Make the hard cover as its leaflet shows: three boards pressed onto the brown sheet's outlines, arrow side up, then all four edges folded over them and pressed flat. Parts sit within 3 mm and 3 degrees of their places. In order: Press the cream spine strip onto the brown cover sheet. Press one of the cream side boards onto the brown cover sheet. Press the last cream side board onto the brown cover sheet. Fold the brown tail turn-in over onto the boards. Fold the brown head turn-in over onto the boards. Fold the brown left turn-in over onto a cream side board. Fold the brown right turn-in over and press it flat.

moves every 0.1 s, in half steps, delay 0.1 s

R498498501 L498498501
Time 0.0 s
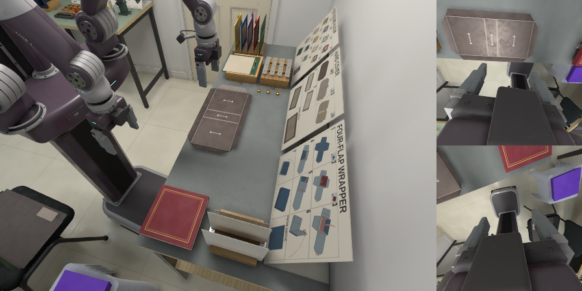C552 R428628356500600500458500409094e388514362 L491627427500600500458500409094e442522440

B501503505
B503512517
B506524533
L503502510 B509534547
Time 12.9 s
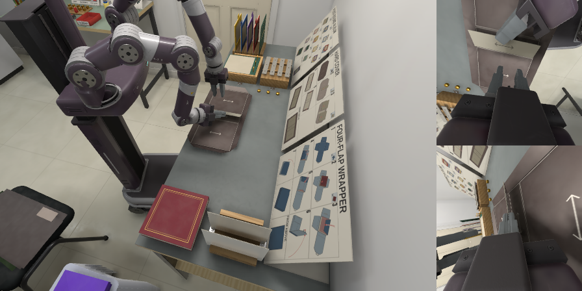C552 R504690443576543549484585450001e472597417 L500673459509600498405509530028e460557474

hold
R495500504
R494504506500498500500
R495506504
R498506501
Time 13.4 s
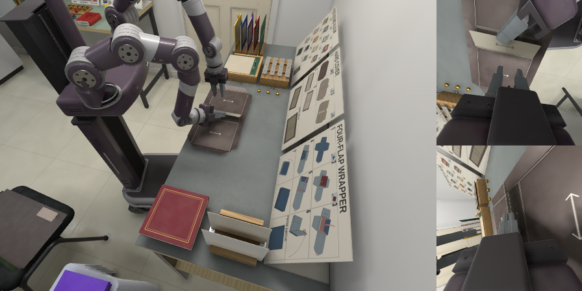C552 R504690444575543549484585450001e472598417 L500673459509600498405509530028e460557474

R498504501
R498502501
hold
hold
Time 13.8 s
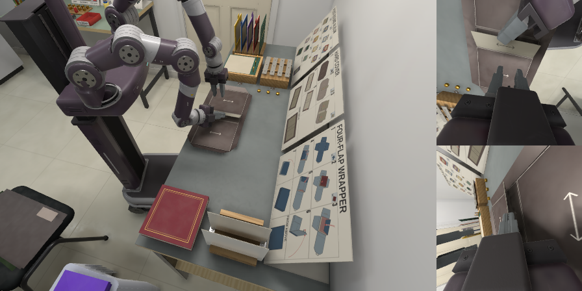C552 R504691444575543549484585450001e472598417 L500673459509600498405509530028e461557474

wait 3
R498500501498500501513
hold
hold
R500498500
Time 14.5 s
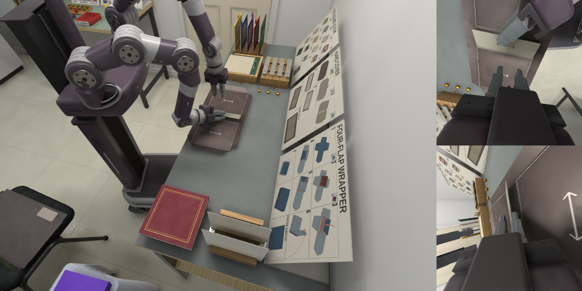C552 R504692444575544549484585449014e472598417 L500673459509600498405509530028e461557474

R498498492
R493498483e511506480
R489498476
R490496474
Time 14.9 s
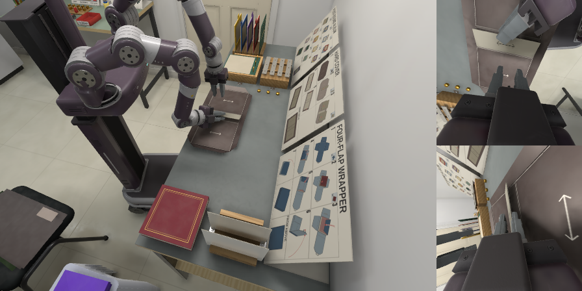C552 R503692440575544549484585449014e474599414 L500673459509600498405509530028e461557474

R489486472
R488472466
R484454455496500499500
R482438443490502501500
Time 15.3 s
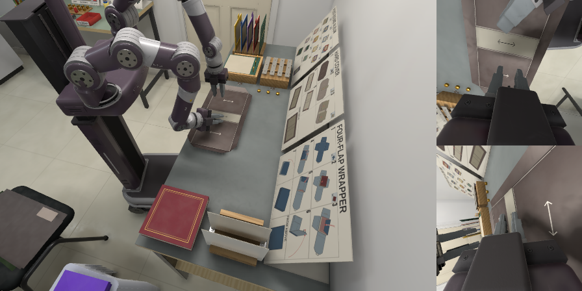C552 R501687434575544549484584449014e474593404 L500673459509600498405509530028e461557474

R485434431484502503503
R493440421480502504500
R500448412480502502500
R505456406478502503500
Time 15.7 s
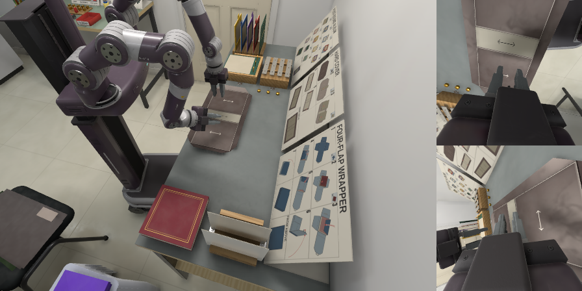C552 R498674418575551542481577439017e468575388 L500673459509600498405509530028e461557474

R506462402476502503503
R506464402476502505500
R508462401476502505500
R508462401476502503500
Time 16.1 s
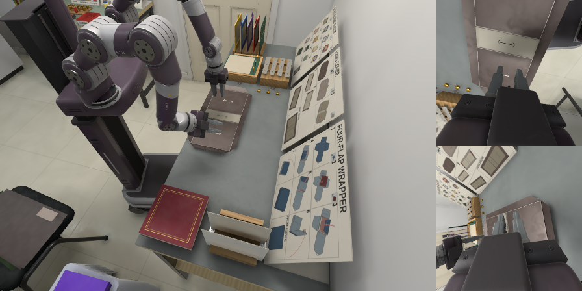C552 R500665393574560530479563426020e458561375 L500673459509600498405509530028e461557474

R507462400476502503504
R507462400476504503500
R507460400476504503500
R508460401476502505500
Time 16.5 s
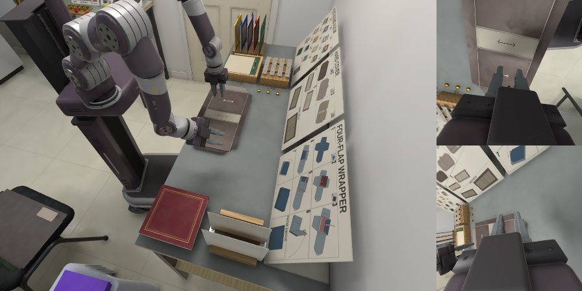C552 R501658374573565519477551417024e448551369 L500673459509600498405509530028e461557474

R508460401475502506503
R508460401474504504500
R507460400476504503500
R504462398476504503500
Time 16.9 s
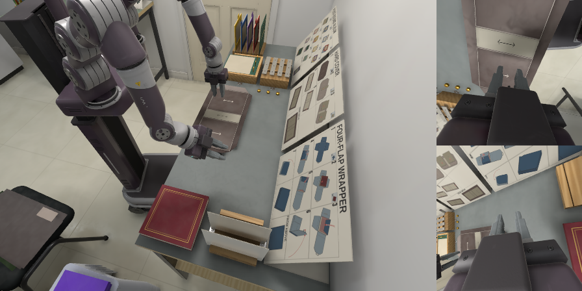C552 R503650352571570506474535410027e441545366 L500673459509600498405509530028e461557474

R500466398474504504503
R496468397474504504500
R491474396474504504500
R487480395474504504500
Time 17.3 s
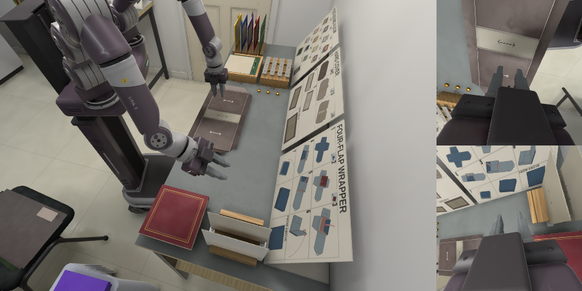C552 R502644329570571492472517406030e436544362 L500673459509600498405509530028e461557474

R484486407476502503500
R485488425480502502500
R489490451486504502500
R494492479
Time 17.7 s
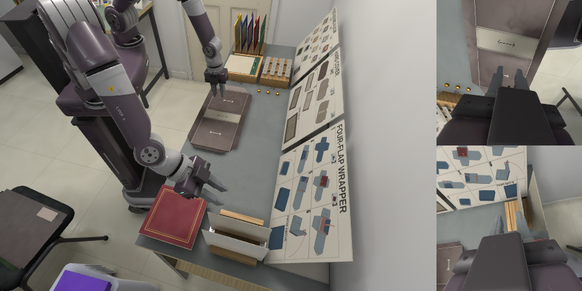C552 R499642311568571480470502404030e434546357 L500673459509600498405509530028e461557474

hold
hold
hold
hold
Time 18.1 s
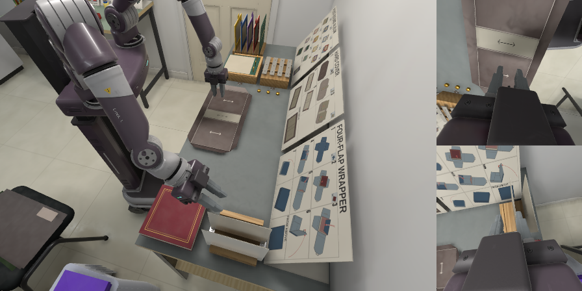C552 R499641309567571478469500405030e434546357 L500673459509600498405509530028e461557474

hold
R499498502
R497498505
hold
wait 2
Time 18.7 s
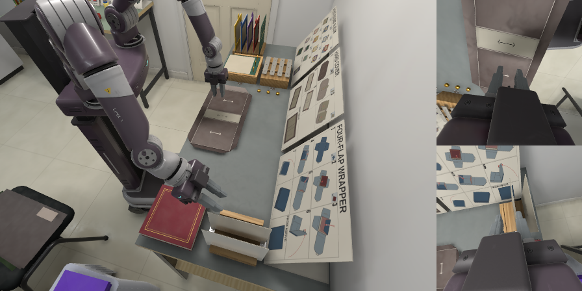C552 R499641309567571478469500405030e434546357 L500673459509600498405509530028e461557474

R510508491501500504500 L502522487499500502491
R521520481503500510500 L506546471501500504478
R532530476504500513500 L510568457502500506500
R535534472504500513500 L512578450502500506495
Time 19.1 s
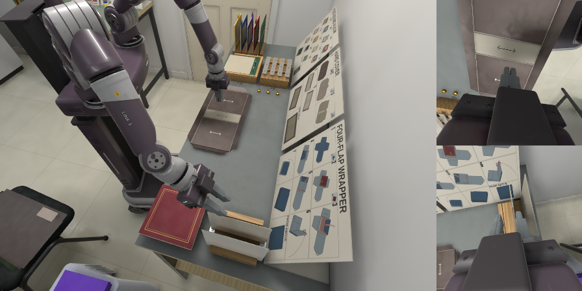C552 R505647305561577481470500405030e438551355 L502685452505600499405505530000e464566469

R533532477503500510500 L506568465501500504500
R528528487 L500550485
R521524494 L497534497
R518522497 L498526501
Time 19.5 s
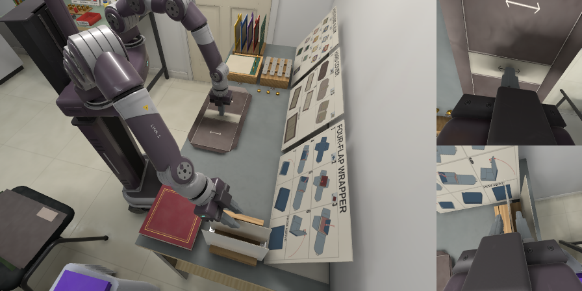C552 R510653302559579482470500405030e443559352 L502695448503600500405503530000e467578465

R512514498 L499522502
L501518502
L499518502
R501500502
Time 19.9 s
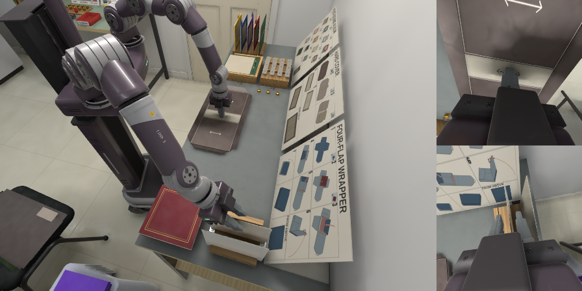C552 R512655301559578481470500405030e445562351 L502696448504600499405504530000e468580465

hold
R501498502500500500470 L499518502
R501498502
hold
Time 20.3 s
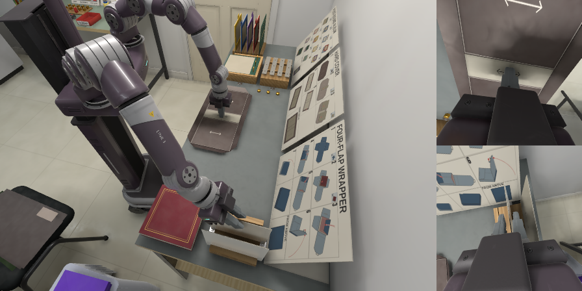C552 R512655301559578482470500405001e445562351 L502696448504600499405504530000e468580465

hold
hold
hold
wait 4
R502474499 L499496502
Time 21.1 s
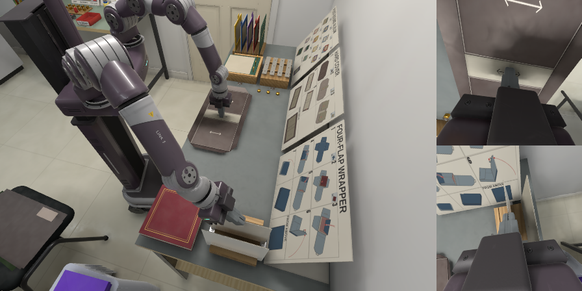C552 R512655301559578482470501405001e445562351 L502696448504600499405504530000e468580465

R503448503 L499474504
R503436518506500498500 L502448512
R505436538517500495500 L500436527500498500510
R509454562525500492500 L504448555499498498509
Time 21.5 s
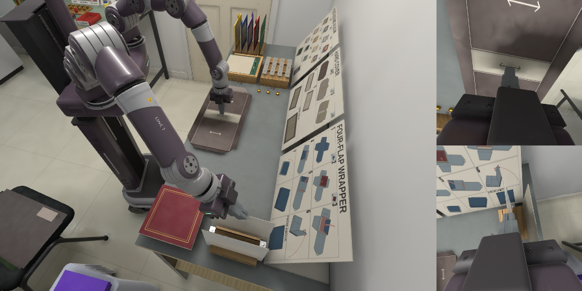C552 R513644305560579487470508405001e442555354 L503688450504600499404504529010e466572467

R514476581528500489500 L512464582499500498503
R511494597531500491500 L518472593499500498500
R504504608527498492500 L518474593499500498506
R496506610520498492500 L513474592499500498500
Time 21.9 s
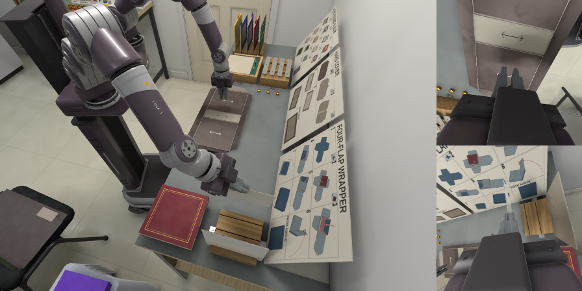C552 R516642325565576503471529409001e442550359 L507681469506600498405506529019e467564480

R492508609519498494500 L512474593499500498506
R489510608519500494500 L513472592
R490512610517500495500 L515474590501500498503
R490512610517498495500 L513478576501500498500
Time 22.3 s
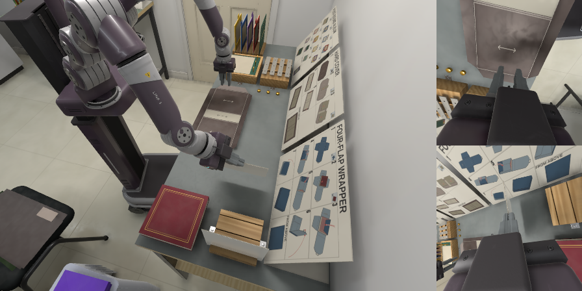C552 R514644348569571512472542414001e444546366 L510675489507600497405508529028e467560493

R490512610517498495500 L509484558
R491514607517498495500 L504490532
R490514605517498495500
R490516605517498495500
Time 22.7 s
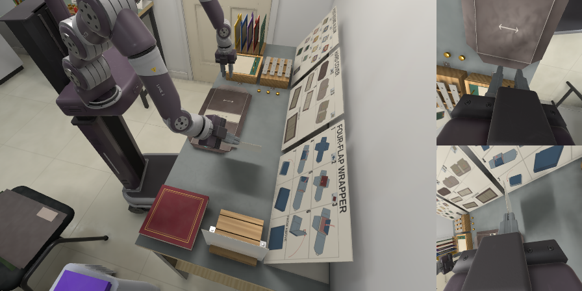C552 R512648374572566522474555420001e447545374 L511673496508600498405508529028e467558498

R490516605517498495500 L498500501499500498500
R490516605517498495500
R491516607517500495500
R493518607517500493500
